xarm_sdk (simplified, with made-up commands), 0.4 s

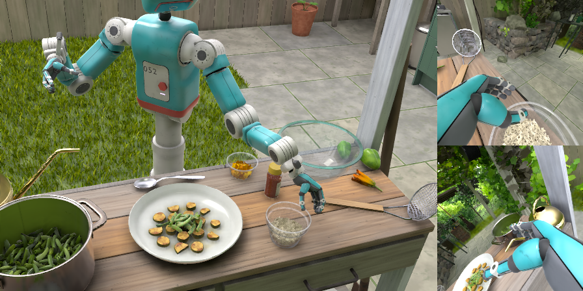R 351 -112 301, 21 97 -14, 96 -23 -12, 63, tips 10 -8 81, 14 69 82, 3 70 83, -8 70 80, -19 69 68. L 283 579 101, 73 29 -62, 50 -85 17, 32, tips 10 -10 82, 14 -52 83, 3 -52 83, -8 -52 80, -18 -53 72. Camera 1240 726 919, -76 -33 -57, -43 90 6
right.set_servo_cartesian([350.9, -112.5, 301.2, -138.6, -79.2, 35.6])
right.set_gripper_position(850)
right.move_thumb(9.8, -7.6, 81.3)
right.move_index(13.9, 69.4, 82.1)
right.move_middle(2.6, 69.8, 82.7)
right.move_ring(-8.3, 70.1, 80.3)
right.move_little(-18.6, 68.6, 67.6)
left.set_servo_cartesian([282.6, 578.6, 101.3, 164.3, -49.8, 42.3])
left.set_gripper_position(423)
left.move_thumb(9.9, -10.3, 82.0)
left.move_index(13.9, -51.7, 83.0)
left.move_middle(2.7, -51.8, 82.8)
left.move_ring(-8.2, -52.3, 80.4)
left.move_little(-18.4, -53.2, 71.8)

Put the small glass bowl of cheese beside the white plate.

right.set_servo_cartesian([350.8, -112.5, 301.2, -138.5, -79.2, 35.5])
left.set_servo_cartesian([283.2, 577.7, 93.3, 164.3, -49.8, 42.3])
left.set_gripper_position(286)
left.move_thumb(9.9, -15.3, 82.0)
left.move_index(13.9, -45.7, 83.0)
left.move_middle(2.7, -46.8, 82.8)
left.move_ring(-8.2, -47.3, 80.4)
left.move_little(-18.4, -47.2, 71.8)
